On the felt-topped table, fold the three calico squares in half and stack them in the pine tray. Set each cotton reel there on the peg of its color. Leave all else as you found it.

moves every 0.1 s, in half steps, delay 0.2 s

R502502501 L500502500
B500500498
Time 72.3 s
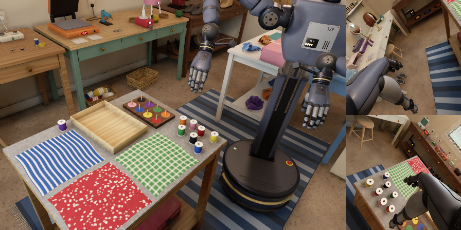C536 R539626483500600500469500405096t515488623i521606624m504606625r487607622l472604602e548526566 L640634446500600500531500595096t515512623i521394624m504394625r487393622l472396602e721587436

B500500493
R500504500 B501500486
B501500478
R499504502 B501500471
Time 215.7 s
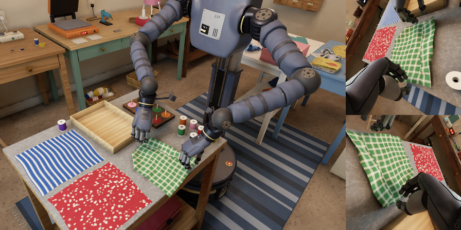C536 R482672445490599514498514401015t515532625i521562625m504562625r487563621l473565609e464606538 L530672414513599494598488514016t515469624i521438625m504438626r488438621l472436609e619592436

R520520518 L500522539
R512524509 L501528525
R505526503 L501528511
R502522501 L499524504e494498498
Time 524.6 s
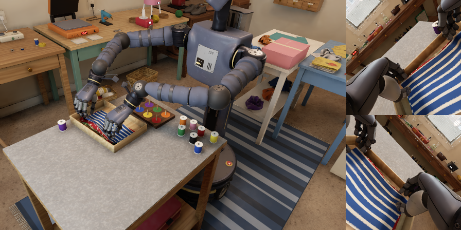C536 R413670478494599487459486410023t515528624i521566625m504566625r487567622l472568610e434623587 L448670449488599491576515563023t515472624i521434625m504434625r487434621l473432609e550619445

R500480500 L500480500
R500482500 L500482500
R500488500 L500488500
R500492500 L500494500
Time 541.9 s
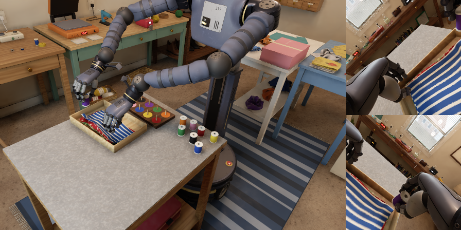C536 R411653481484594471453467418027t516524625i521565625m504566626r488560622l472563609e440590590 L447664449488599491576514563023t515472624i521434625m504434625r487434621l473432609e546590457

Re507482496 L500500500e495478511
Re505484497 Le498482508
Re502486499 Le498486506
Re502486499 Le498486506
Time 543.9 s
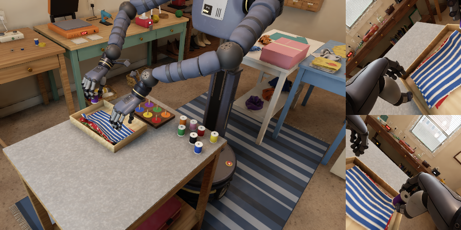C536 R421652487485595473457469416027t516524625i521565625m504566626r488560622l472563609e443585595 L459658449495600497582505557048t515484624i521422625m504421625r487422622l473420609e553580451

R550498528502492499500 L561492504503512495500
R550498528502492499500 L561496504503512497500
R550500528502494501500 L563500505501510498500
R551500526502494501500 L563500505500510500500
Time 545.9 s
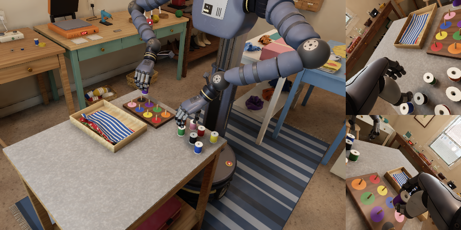C536 R477653515492596473479472406027t515524624i521566625m504566625r488560622l472563609e451588619 L528655454501600500598499520048t515484624i521422625m504421625r487422622l473420609e616566435

R514532508 L526526503500506500500
R505530503 L512526501
R500524500 L504524499
R500518500500498500500 L498518499
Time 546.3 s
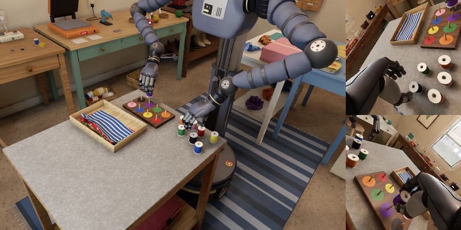C536 R481659517493596473481472406027t515524624i521566625m504566625r488560622l472563609e454592620 L534660454500600500599500516048t515484624i521422625m504421625r487422622l473420609e620568436

L498512499
hold
R500502500
hold
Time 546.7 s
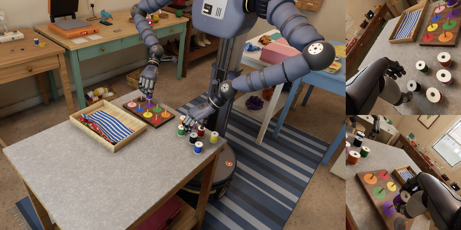C536 R480661517493596473482472406027t515524624i521566625m504566625r488560622l472563609e454592620 L534663454500600500599500516048t515484624i521422625m504421625r487422622l473420609e620569436

hold
R500506500 L499506502
R501512498 L501512502e497496497
R499514498 L501514502
R498514499 L500514500
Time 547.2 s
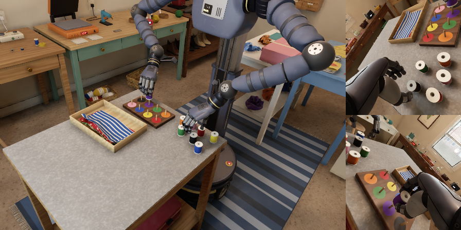C536 R481662517493596473482472406027t515524624i521566625m504566625r488560622l472563609e454593620 L534663454500600500599500516048t515484624i521422625m504421625r487422622l473420609e620569436

R498514499 L502514501
R500514500 L502514501
R500512500 L499514502
R500514500 L499514502
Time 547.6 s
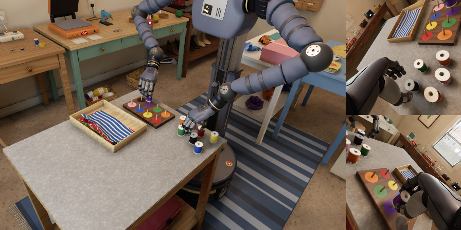C536 R480664516493596473482472406027t515524624i521566625m504566625r488560622l472563609e455594619 L534666455500600500599500516048t515484624i521422625m504421625r487422622l473420609e619570436

R500514500 L500514500
R500514500 L500514500
R500512500 L500514500
R500514500 L500514500
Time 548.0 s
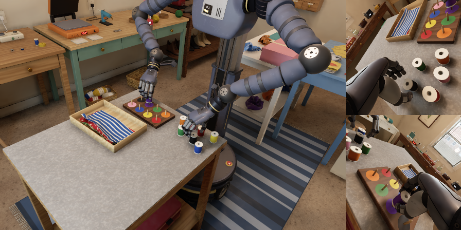C536 R480667516493596473481472406027t515524624i521566625m504566625r488560622l472563609e456595619 L534668455500600500599500516048t515484624i521422625m504421625r487422622l473420609e618572437

R500514500 L500514500
R500514500 L500514500
R500514500 L500514500
R500514500 L500514500
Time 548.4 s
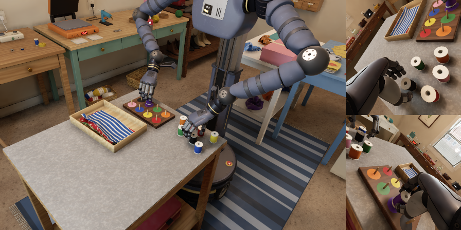C536 R480669516493596473482472406027t515524624i521566625m504566625r488560622l472563609e457596619 L534671455500600500599500516048t515484624i521422625m504421625r487422622l473420609e618574437

R500512500 L500514500
R500512500 L500514500
hold
hold
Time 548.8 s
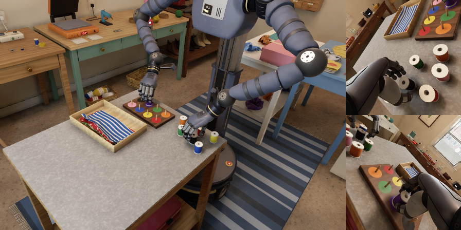C536 R480671516493596473482472406027t515524624i521566625m504566625r488560622l472563609e458598618 L534674455500600500599500516048t515484624i521422625m504421625r487422622l473420609e617576438

hold
Rt500506499i500498500m500496499 Lt500494500i500505500m500505500r500505500l500504500
Rt500499500i500499500m500499500
Rt500498500i500501500m500501500r500502500l500502500 Li500505500m500505500r500505500l500504500
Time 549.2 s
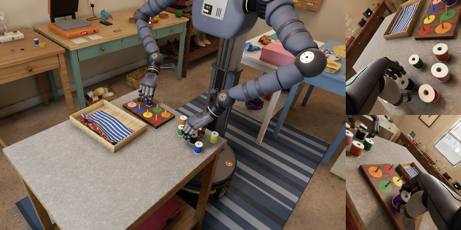C536 R480672516493596473482472406027t515524624i521566625m504567625r488560622l472563609e458598618 L534674455500600500599500516047t515484624i521422625m504422625r487422622l473420609e617576438

Rt500497500i500503500m500503500r500503500l500503500 Lt500496500i500505500m500505500r500505500l500504500
Rt500497500i500504500m500504500r500505500l500505500 Lt500496500i500505500m500505500r500505500l500504500
Rt500493500i500509500m500508500r500510500l500511500 Li500505500m500505500r500505500l500504500
Rt500492500i500511500m500510500r500516500l500513500 Lt500496500i500505500m500505500r500505500l500505500
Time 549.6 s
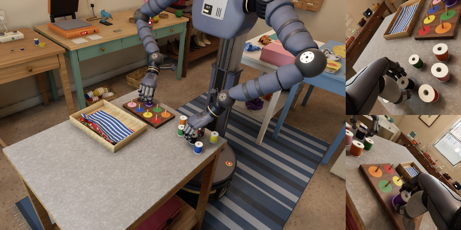C536 R480672516493596473482472406032t515521624i521568625m504569626r488562622l473565609e458598618 L534674455500600500599500516034t515478624i521429625m504429625r487429622l472426609e617576438

Rr500514500l501511500 Lt500496500i500505500m500505500r500505500l500505500
Rr500509500l500507500 Lt500499500i500501500m500501500r500505500l500507500
Rl500505500 Lt500493498i500502499m500501499
Ri500501500 Lt501487496i500505498m500502498
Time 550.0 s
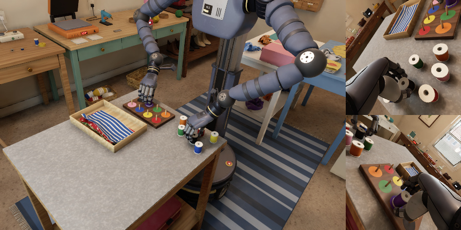C536 R480672516493596473482472406050t515514624i521579625m503579626r487578622l473579609e458598618 L534674455500600500599500516028t515476625i521434626m504433626r487435622l472432609e617576438

Lt501485496i500507498m500504498
Lt501487497
Li499509498m501506498r500501500l500501500
R500498500 L500500500
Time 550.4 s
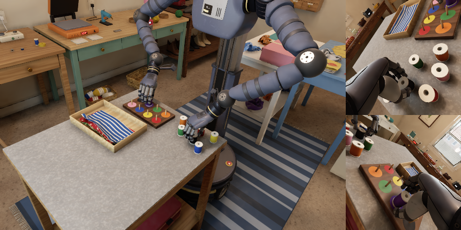C536 R480672516493596473482472406052t515513624i521580625m503580626r487580622l473583609e458598618 L534674455500600500599500516026t515473624i521433625m504432625r487438622l472436609e617576438

R500490500e488486499 L500494500
R500480500e484480500 L500486500
R500470500 L500480500
R499462502 L500474500
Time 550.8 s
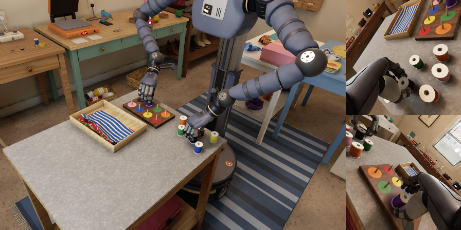C536 R480669516493596473482472406052t515513624i521580625m503580626r487580622l473583609e457596618 L534672455500600500599500516026t515474624i521433625m504432625r487439622l472437609e618575438

R497456503 L500470500
R489454509 L499466502
R471454521 L497460505
R457458528500502500500 L491458512e501466490
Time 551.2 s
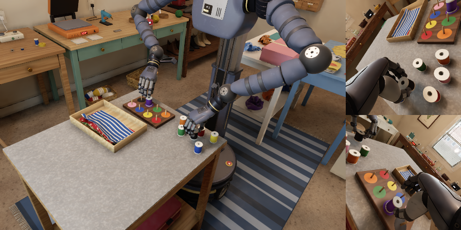C536 R479660517493596473481472406052t515513624i521580625m503580626r487580622l473583609e454591620 L534665455500600500599500516026t515474624i521433625m504432625r487439622l472437609e619571437

R448466530502504499500 L483458518
R443472528505506497500 L474462528
R434476528505508497500 L465470536
R431478527507508498500 L459480543
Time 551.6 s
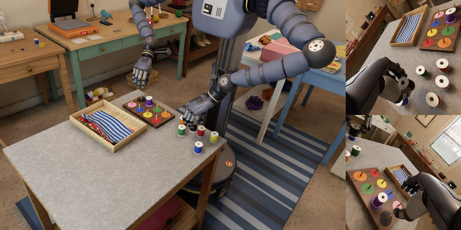C536 R470652523493596474479473406052t515513624i521580625m503580626r487580622l473583609e451582626 L532657458500600500599500516026t515474624i521433625m504432625r487439622l472437609e619567435

R428482528507510496500 L456488548
R428484528507512496500 L453494550
R426486530507512498500 L454498548e443516497
R428488530507510498500 L456502546e442516499
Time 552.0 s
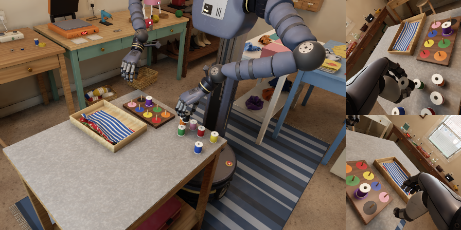C536 R456647529494598479472478406052t515513624i521580625m503580626r487580622l473583609e449571631 L523652467500600500599500516026t515474624i521433625m504432625r487439622l472437609e611569434

R430492531507508498500 L456502546e443520503
R432492529505506497500 L458502549e442522507
R431492531504506499500 L458502549e439520510
R431492531504508499500 L456502548e439518510
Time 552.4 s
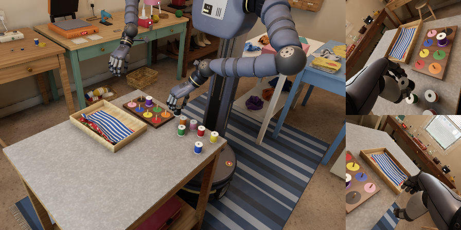C536 R440644536494599484465484408052t515513624i521580625m503580626r487580622l473583609e448562635 L513652478500600500599500516026t515474624i521433625m504432625r487439622l472437609e599574435

R433494532504508499500 L454502548e438518514
R434494530504506499500 L456502548500498500500e440518517
R433496532505506497500 L456502548e440516521
R440498529505506497500 L456502548e442516524
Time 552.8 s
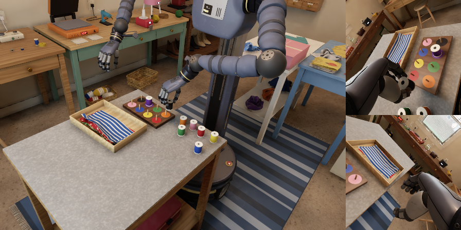C536 R426642543495599488460487409052t515513624i521580625m503580626r487580622l473583609e449557637 L504652488500600500599500517026t515474624i521433625m504432625r487439622l472437609e585579438

R447498527 L456502548e441514526
R454500523502504501500 L456502548e443514526
R462500519502504501500 L456502548e445512529
R469502514502504499500 L456502548e446510531
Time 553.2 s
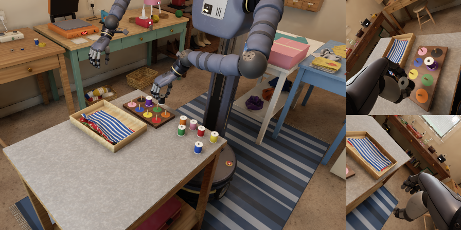C536 R413641549496599491457490410052t515513624i521580625m503580626r487580622l473583609e449554638 L494652498501600500598499517026t515474624i521433625m504432625r487439622l472437609e573584443

R477502510 L456502548499500502500e446508533
R486502507 L456502546
L456502546
L459502545
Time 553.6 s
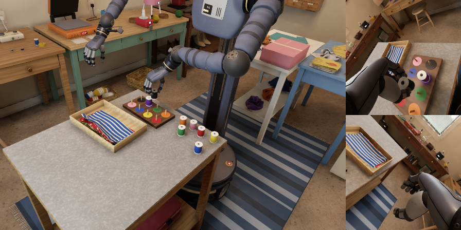C536 R407641552496600492455491411052t515513624i521580625m503580626r487580622l473583609e449554638 L485652509500600500598500517026t515474624i521433625m504432625r487439622l472437609e561587451

L461502543
L462504541e459500537
L465510538e461500537
L468514533500498500500e468502533
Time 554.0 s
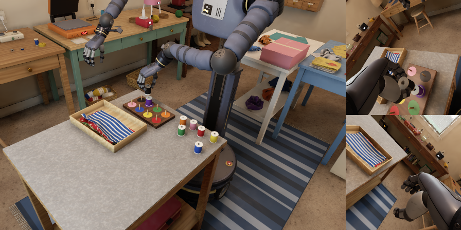C536 R406641552496600492455491411052t515513624i521580625m503580626r487580622l473583609e449554638 L476652519500600500598500517026t515474624i521433625m504432625r487439622l472437609e552590459

L476518527e481512530
L482518520e495520528
L488520513e502522521
L494520509e506520516
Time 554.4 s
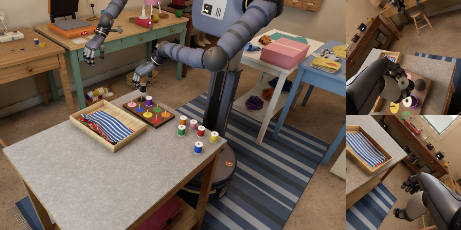C536 R406641552496600492455491411052t515513624i521580625m503580626r487580622l473583609e449554638 L470655525501600500598499518026t515474624i521433625m504432625r487439622l472437609e545591467

L497518503i500508498m500505499e509520511
L498514501e506514508
R500502500
hold
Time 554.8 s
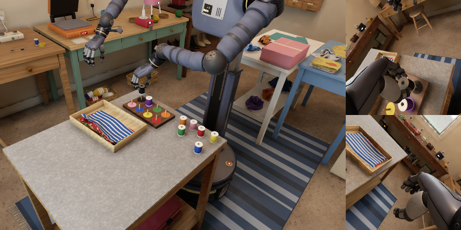C536 R406641552496600492455491411052t515513624i521580625m503580626r487580622l473583609e449554638 L468659527500600500598500518026t515474624i521433625m504432625r487439622l472437609e546597472

hold
L500502500
L500504500
L498508499e505508503
L498512499e511514507
L498514499e510514509
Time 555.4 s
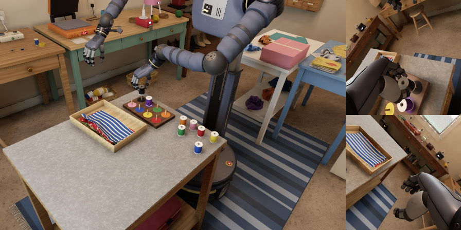C536 R406641552496600492455491411052t515513624i521580625m503580626r487580622l473583609e449554638 L468659527500600500598500518026t515474624i521433625m504432626r487439622l472437609e547598472

L498514499e511514507
L500514500e511514507
L500512500e511514507
L500512500e511514507
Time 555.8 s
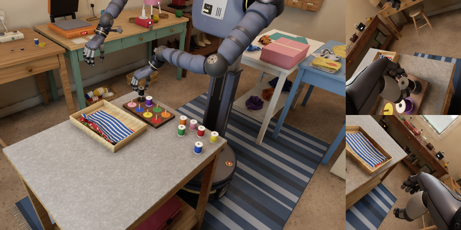C536 R406641552496600492455491411052t515513624i521580625m503580626r487580622l473583609e449554638 L468662527500600500598500518026t515474624i521433625m504432626r487439622l472437609e550602475

L500514500e510512509
L500514500e510512509
L500512500e510512509
L500512500e510514509
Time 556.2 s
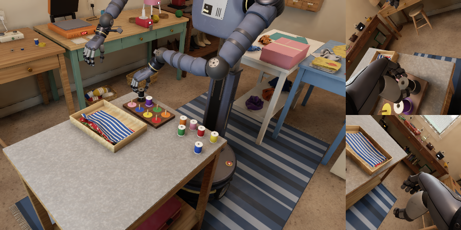C536 R406641552496600492455491411052t515513624i521580625m503580626r487580622l473583609e449553638 L468664527500600500598500518026t515474624i521433625m504432626r487439622l472437609e552606478

L500514500e509510506
L500514500
L500512500
L500512500
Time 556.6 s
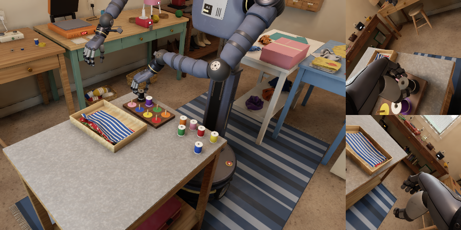C536 R406641552496600492455491411052t515513624i521580625m503580626r487580622l473583609e449554638 L468666527500600500598500518026t515474624i521433625m504432626r487439622l472437609e554608480

L500514500
L500514500
L500510500
hold
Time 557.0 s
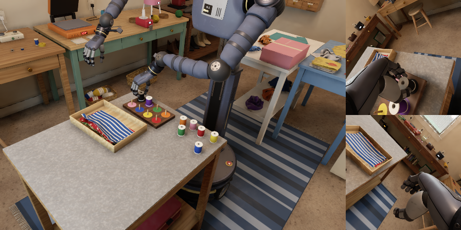C536 R406641552496600492455491411052t515513624i521580625m503580626r487580622l473583609e449554638 L468669527500600500598500518026t515474624i521433625m504433626r487439622l472437609e554609480

hold
Lt501494499i500504499m500502499
Lt500501500i500501500m500501500
Lt500501500i500498500m500498500r500498500l500498500
